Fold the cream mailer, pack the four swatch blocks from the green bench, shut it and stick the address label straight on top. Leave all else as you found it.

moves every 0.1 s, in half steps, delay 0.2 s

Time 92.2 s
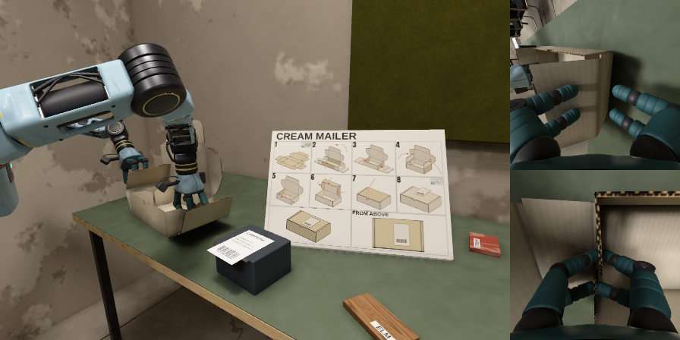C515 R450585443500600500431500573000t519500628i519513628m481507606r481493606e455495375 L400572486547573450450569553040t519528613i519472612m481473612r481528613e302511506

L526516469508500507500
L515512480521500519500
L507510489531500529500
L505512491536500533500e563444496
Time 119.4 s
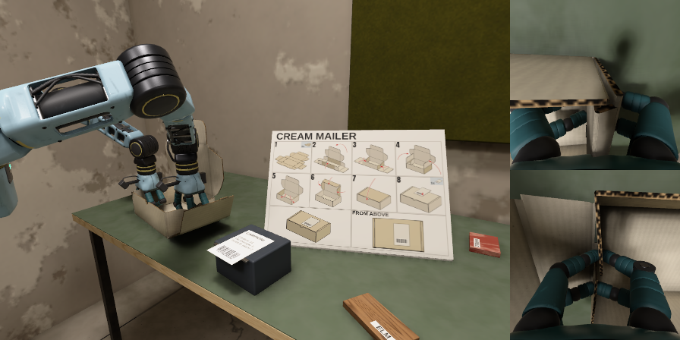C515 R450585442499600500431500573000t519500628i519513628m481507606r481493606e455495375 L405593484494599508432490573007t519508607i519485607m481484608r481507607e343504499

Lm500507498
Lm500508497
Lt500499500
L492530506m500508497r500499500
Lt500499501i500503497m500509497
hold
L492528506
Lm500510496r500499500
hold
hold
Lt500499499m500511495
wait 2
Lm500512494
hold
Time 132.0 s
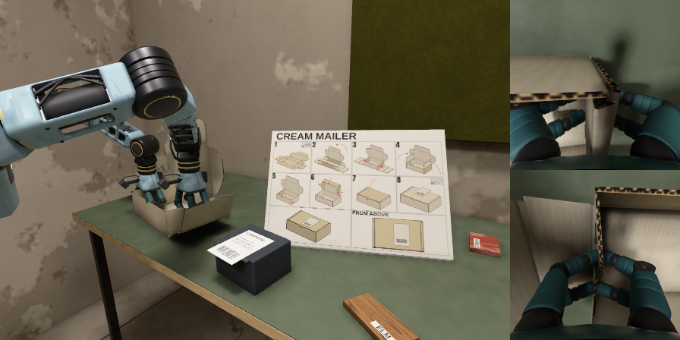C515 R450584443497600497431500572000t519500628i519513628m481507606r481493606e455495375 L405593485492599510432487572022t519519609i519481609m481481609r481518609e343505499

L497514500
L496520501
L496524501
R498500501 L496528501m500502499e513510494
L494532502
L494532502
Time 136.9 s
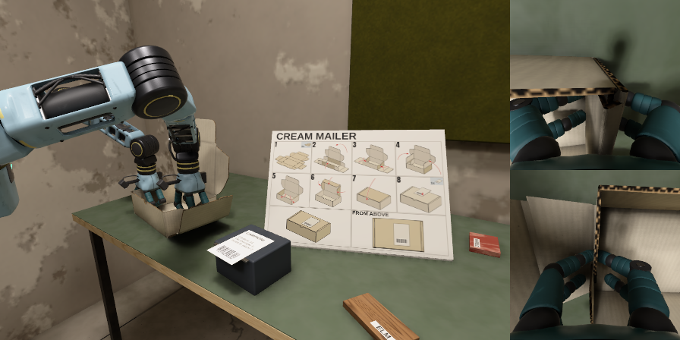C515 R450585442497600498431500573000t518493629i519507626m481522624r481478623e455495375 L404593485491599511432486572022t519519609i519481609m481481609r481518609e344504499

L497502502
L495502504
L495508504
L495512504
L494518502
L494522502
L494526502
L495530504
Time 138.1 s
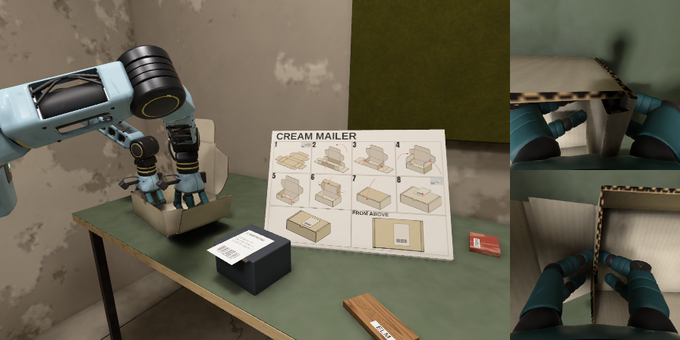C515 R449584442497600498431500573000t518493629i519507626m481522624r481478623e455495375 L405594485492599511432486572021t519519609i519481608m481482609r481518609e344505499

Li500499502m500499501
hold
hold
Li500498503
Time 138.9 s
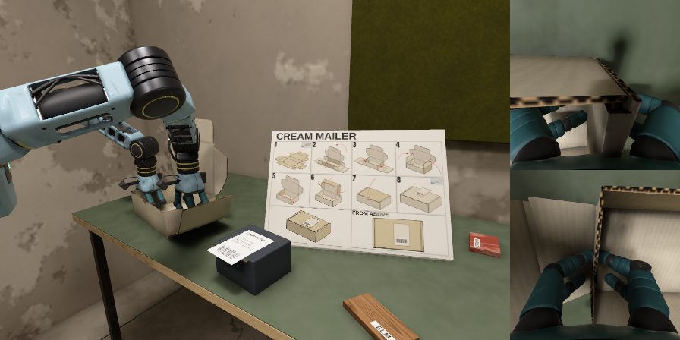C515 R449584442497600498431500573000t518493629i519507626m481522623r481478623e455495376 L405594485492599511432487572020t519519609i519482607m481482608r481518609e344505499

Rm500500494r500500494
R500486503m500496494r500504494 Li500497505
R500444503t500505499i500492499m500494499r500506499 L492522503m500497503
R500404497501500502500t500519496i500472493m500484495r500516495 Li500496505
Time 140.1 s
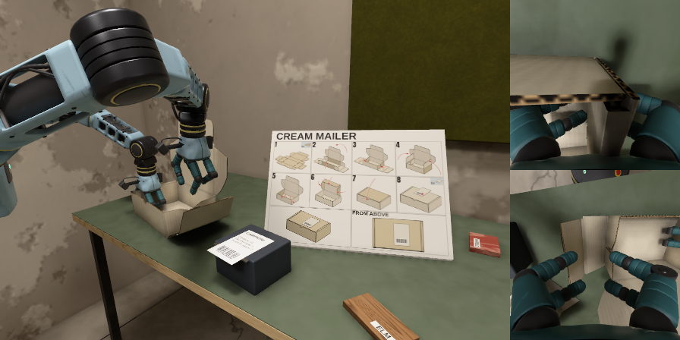C515 R459556423485597517436477573047t519467622i519529620m481524611r481476611e457492339 L405594485492599510432487572020t519519609i519482608m481482609r481518609e344505499

R559584433523500520500t499504494i500498495
R536606459522500518500t500507498i500490497m500490496r500510496
R510606487519502518500t500500499i500500499m500501500r500499500 Li500493506m500494504
R487582513518502516500t500501499i500501500r500498501
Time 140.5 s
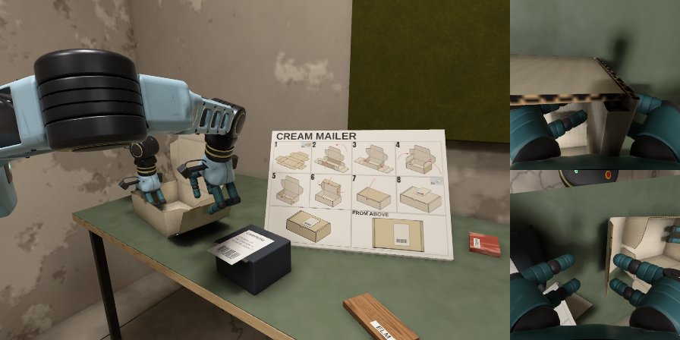C515 R469566411474592530439460569043t519470614i519529613m481527612r481472612e456501327 L405594485492599510432487572020t519519609i519482608m481482609r481518609e343505499

R469534535516502513500i500503499 Li500493507
R456500550513500510500
R446486563514500514500t500501499 Li500493507
R444470568514500514500 Lm500494504
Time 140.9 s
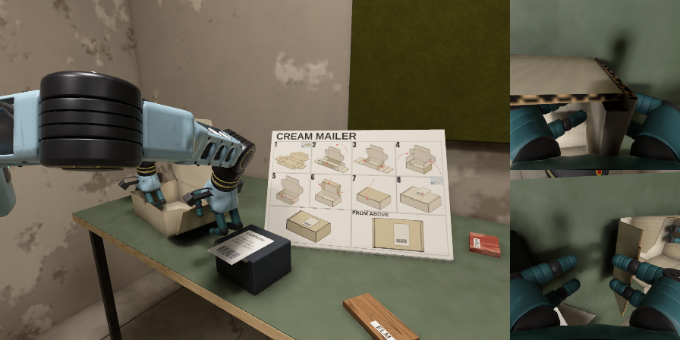C515 R468576413467587538443450565040t519472613i519528612m481528612r481472612e456507325 L405594485492599510432487572021t519519609i519482608m481481609r481518609e344505499

R441470567517500515500 Li500492507
R438478567517500515500
R439490568517500515500 Li500492507m500493504
R441500567516500513500
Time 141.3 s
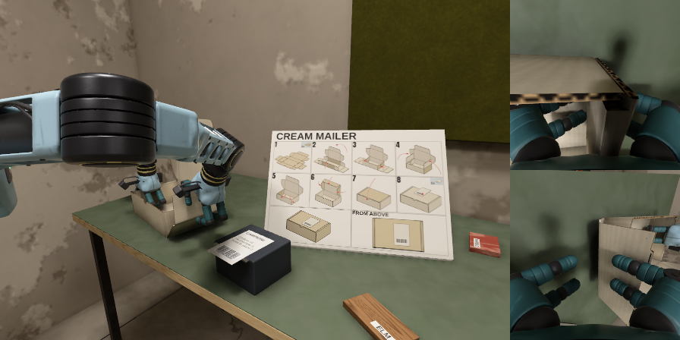C515 R457572426460579546448439560040t519472612i519528612m481528612r481472613e458507331 L405594485492599510432487572021t519519609i519482608m481482609r481518609e343505499

R446508561514500512500 Li500491507
R453514553510500510500
R459518545
R465518540500500500500 Li500491508m500493505
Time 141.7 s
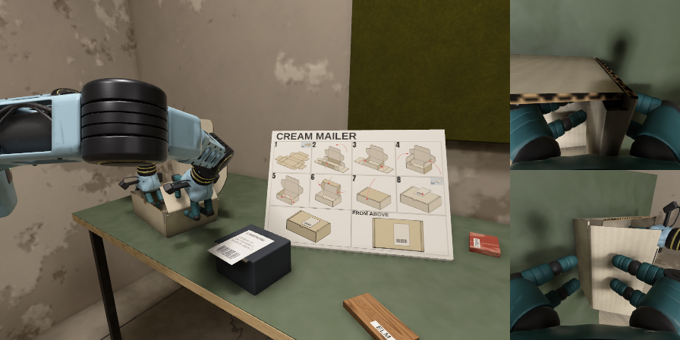C515 R448573436454572552453430554040t519472612i519528612m481528612r481472613e460509337 L405594485492599510432487572021t519519609i519482608m481481609r481518609e343505499

R475516527489500489500m500501501e505476545
R485514517475500479500
R490510510468500472500
R496512508464500467500 Li500490508m500492505
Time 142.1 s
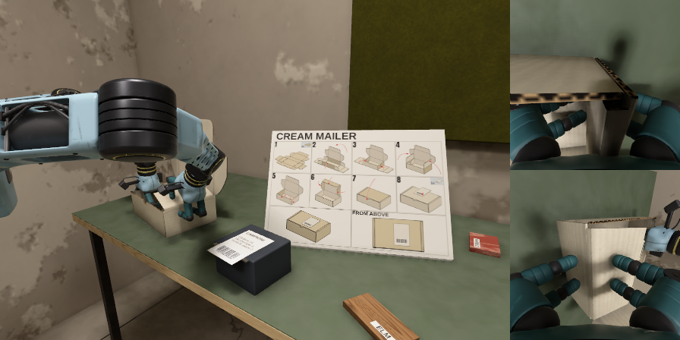C515 R443575441457576549450435557040t519472612i519528612m481528612r481472613e461506344 L405594485492599510432487572021t519519609i519482609m481481609r481518609e343505499

R498512507463500466500e492454565
R499512506463500466500e489460570
R498512504461500467500
R498512504461500467500i500501501
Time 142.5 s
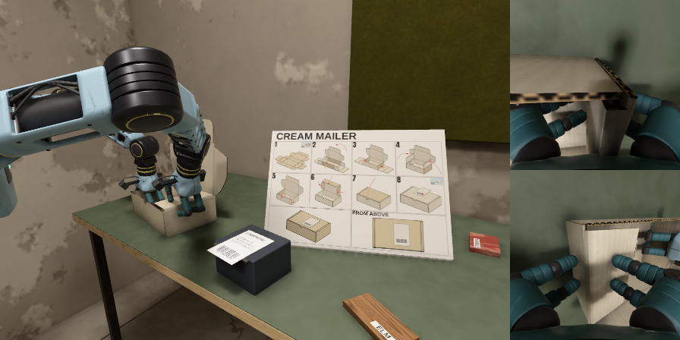C515 R443578442473591531440458569040t519472612i519528612m481528612r481472613e460497355 L405594485492599510432487572021t519519609i519482609m481481609r481518609e343505499

R498514504461500467500 Li500489508
R498518504464500467500
R500526503470500472500
R500530503478500479500
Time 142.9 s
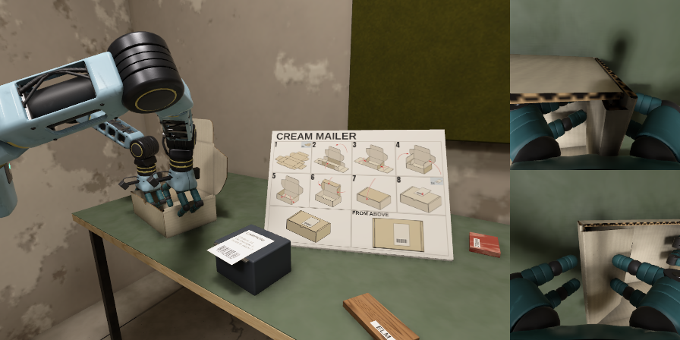C515 R443580441488599512435483574040t519472612i519528612m481528613r481472613e457492365 L405594485492599510432487572021t519519609i519482609m481481609r481518609e343505499

Lm500492505
R498512501493500495500
hold
R498504501499500498500
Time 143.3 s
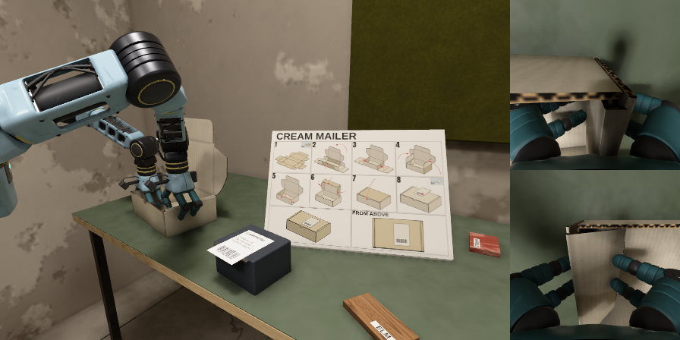C515 R443584441499600500434499575040t519472612i519528612m481529613r481472613e453490376 L405594485492599510432487572021t519519609i519481609m481481609r481518609e344505499

Li500488509m500491505
hold
Rt500501499r500501499
R502506499t500503497r500503497
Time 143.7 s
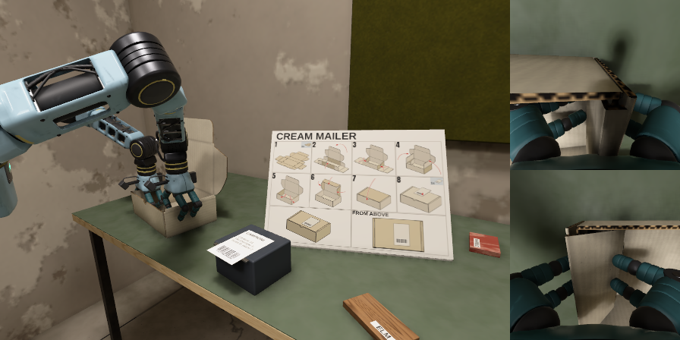C515 R443584441500600500434500575040t519472612i519528612m481529613r481472613e453490376 L405594485492599510432487572021t519519609i519481609m481481609r481518609e343505499

R505512496
R508518494t500503498r500503498
R508522494t500504499r500503498
R508524494t500505500r500504499
R505524493t500505500r500504499e508518497
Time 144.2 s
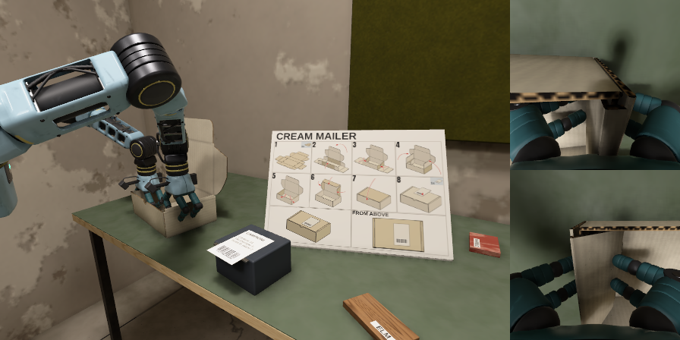C515 R444586440500600500434500575037t519476609i519528613m481529613r481475610e454491376 L405594485492599510432487572021t519519609i519481609m481481609r481518609e344505499

R505524493t500505500r500505500e511524494
R506522495t500505500r500505500e511526494
R508522497t500505500r500505500e508522497 Li500487509
R508520497t500505500r500505500
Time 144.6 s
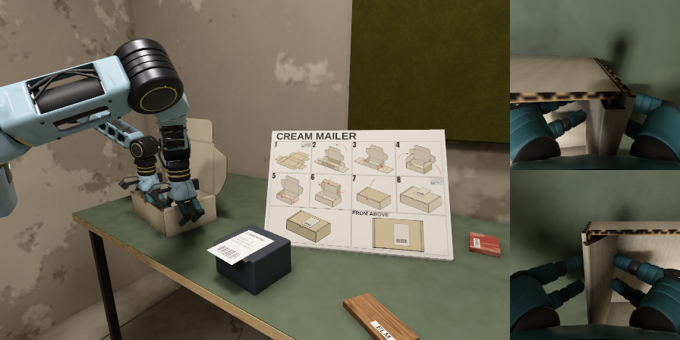C515 R445589439500600500434500575031t519481609i519528612m481529613r481479609e455493375 L405594485492599510432487572021t519519609i519481609m481481609r481518609e344505499

R508518497t500505500r500505500 Lm500492505
R506514498t500505500r500505500
Rt500505500r500505500
R502508499t500505500r500505500
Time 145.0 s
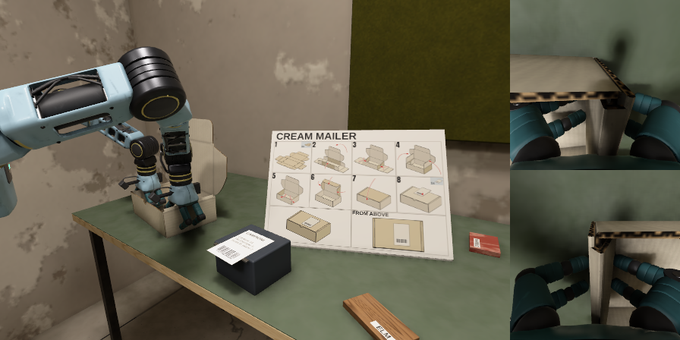C515 R446591439500600500434500575025t519487609i519528612m481529613r481485609e456496375 L404594485492599510432487572021t519519609i519481609m481481609r481518609e344505499

Rt500505500r500505500
Rt500499500r500505500
Rt500499500r500505500
Rt500502499i500497499m500497499r500501499
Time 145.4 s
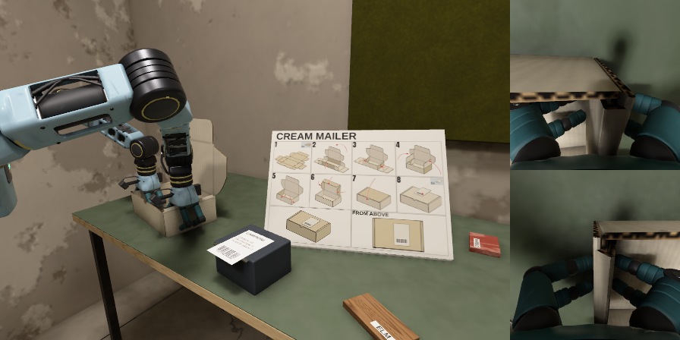C515 R446592438500600500434500575019t519493610i519528613m481529613r481491609e456497375 L404594485492599510432487572021t519519609i519481609m481481609r481518609e344505499

Rt500505497i500492497m500492497r500504496
Rt500507495i500488495m500488495r500507493
Ri500488495m500488495r500507494
Rt500505497m500491496r500507496
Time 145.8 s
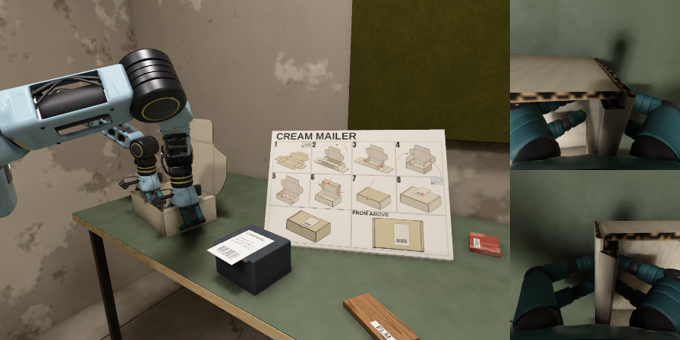C515 R446593438500600500434500575016t519494608i519526612m481526612r481494608e456497375 L405594485492599510432487572021t519519609i519481609m481481609r481518609e343505499

Ri500493496r500505497
Rm500494497r500505498
hold
R500498503496500495500 Li500486509
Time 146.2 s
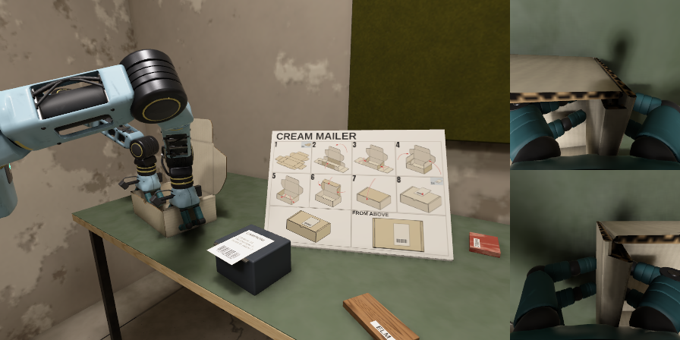C515 R447593438500600500434500575010t519496607i519523611m481523611r481496606e456497375 L405594485492599510432487572021t519519609i519481609m481481609r481518609e343505499

R501498502487500487500
R502500503482500484500
R501504502483500485500e486504534
R500512503489500489500 Li500486510
R500518503e500522513 Lm500493506
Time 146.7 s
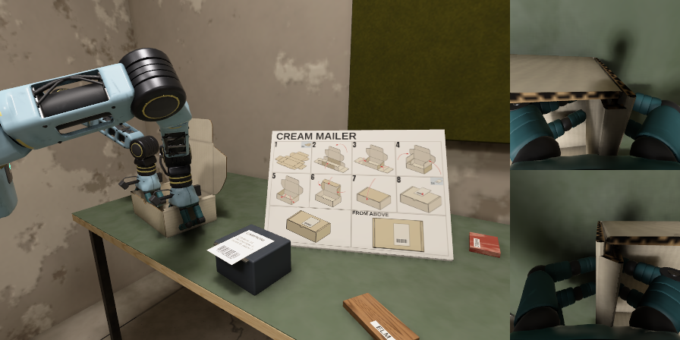C515 R447593438505600495434507575010t519497607i519523610m481523611r481496607e454496378 L404594485492599510432487572021t519519609i519481609m481481609r481518609e343505499

R498522504t500502499r500503498e502524509
R498526504i500495498
R498530504t500507499i500494496m500494495r500507497
Lm500493505
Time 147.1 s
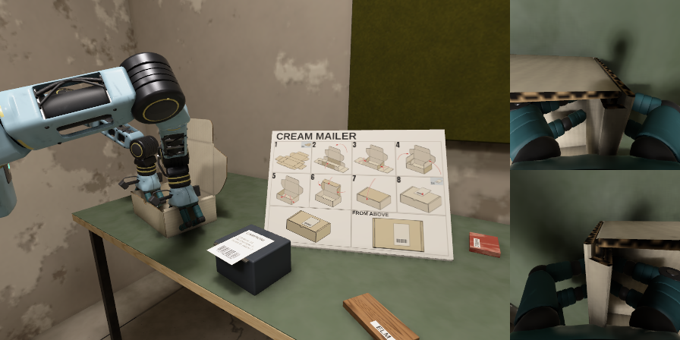C515 R448593437509599491435513575006t519498606i519520609m481520610r481498606e454498380 L405594485492599510432487572021t519519609i519481609m481481610r481518609e344505499

Ri500495495
Li500485509
hold
Lm500493504
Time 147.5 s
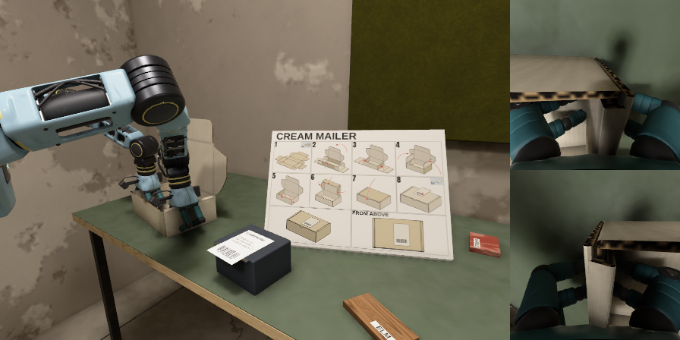C515 R448594437509599491435513575005t519500607i519520608m481520609r481499605e454499380 L405594485492599510432487572021t519519609i519481609m481481610r481518609e344506499

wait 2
Rt500503499i500497498m500497498r500503499
Rt500501500i500499500m500499500r500501500
Rt500498500i500502500m500502500r500498500 Li500484508
Rt500496500i500504500m500504500r500496500
Rt500488501i500507503m500508503r500486501
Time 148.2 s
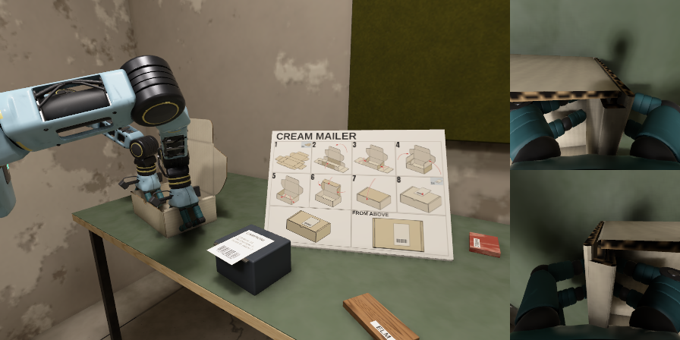C515 R448594437509599491435513575007t519498607i519521608m481520609r481497606e454499380 L404594485492599510432487572021t519519609i519481609m481481610r481518609e343506499

Rt500482501i500508505m500509504r500483502 Lm500493504
Ri500509506m500509505r500486503
Rt500493501i500510506m500510505r500494502
Rt500499501i500511506m500511505
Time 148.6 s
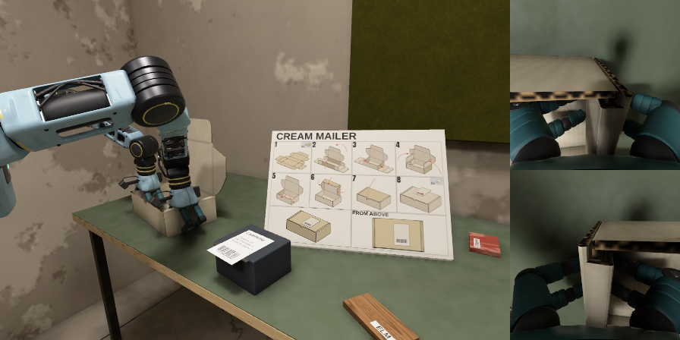C515 R447594438508599492435512575025t519482608i519523608m481523609r481482607e454499379 L404594485492599510432487572022t519519609i519481609m481480609r481518609e343506499

R498526501493500495500t500501501i500512507m500512505 Li500485508m500494503
Ri500514508m500512506
R498526501491500495500i500515508m500513506 Lm500495503
Ri500516508
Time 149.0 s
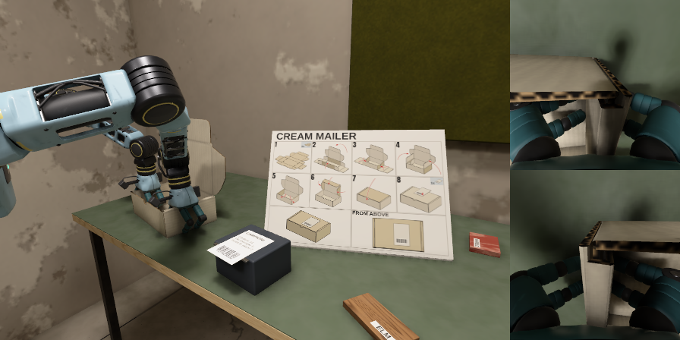C515 R447594438509599491435512575026t519481609i519523609m481524609r481481609e454499379 L404594485492599510432487572022t519519609i519481609m481480609r481518609e343506499

Ri500517508m500514506
Ri500518508m500514507
Ri500519509m500515507
Ri500520509m500516507
Ri500521509m500516507
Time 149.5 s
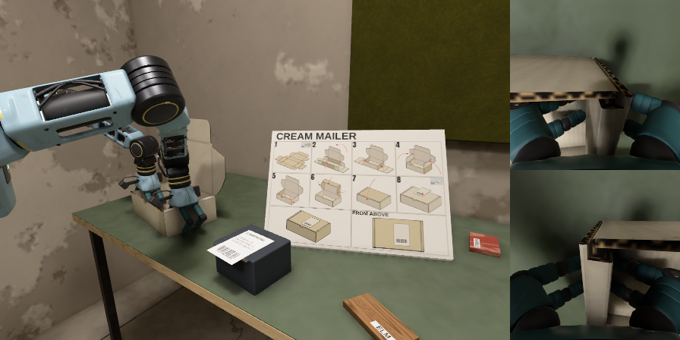C515 R448594437509599490435513575027t519481609i519524609m481525609r481481609e454499380 L404594485492599510432487572022t519519609i519481609m481480609r481518609e344506499

Ri500522509m500517507 Li500486508m500496503
Ri500523509m500517508
Rm500518508
Ri500524509
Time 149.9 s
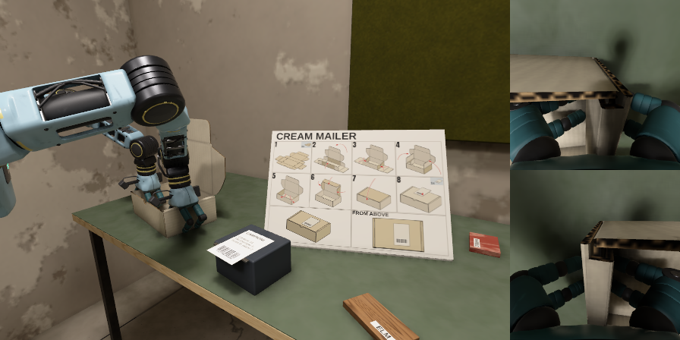C515 R448594437509599490435513575027t519481609i519524610m481525610r481481609e454499380 L404594485492599510432487572022t519519609i519481609m481480609r481518609e344506499

Rm500519508
hold
Ri500525508m500520508 Lm500497504
hold
Rm500521508
R497526505496502498500i500525508 L495524504
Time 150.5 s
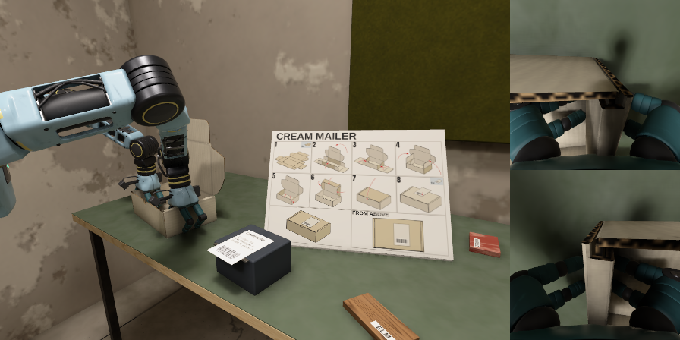C515 R448594437509599490435513575028t519481609i519524610m481525610r481481609e454499380 L404594485492599510432487572022t519519609i519481609m481480609r481518609e343506499

R493520508498502501500i500526508
R490516510500502503500m500521508 Li500486509m500497503
R490514510501500504500
R490518510501500504500
